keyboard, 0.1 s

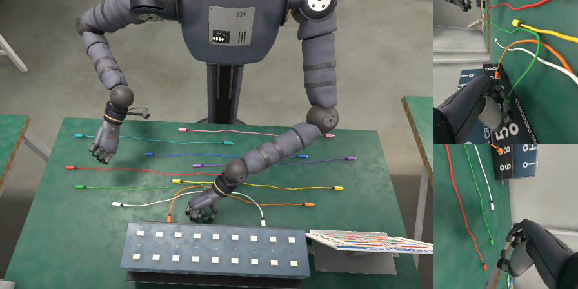R -387 851 431, -68 72 -15, 22 0 -98, 10, tips 18 29 107, 18 65 108, 6 44 74, -10 40 66, -22 39 59. L -37 921 215, -4 70 -71, 100 0 -6, 3, tips 19 -35 106, 18 -60 108, 7 -45 63, -10 -43 56, -22 -42 51. Base. Camera 1760, 2 87 49, 100 -2 0

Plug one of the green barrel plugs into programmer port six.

L> r2 w1 z7
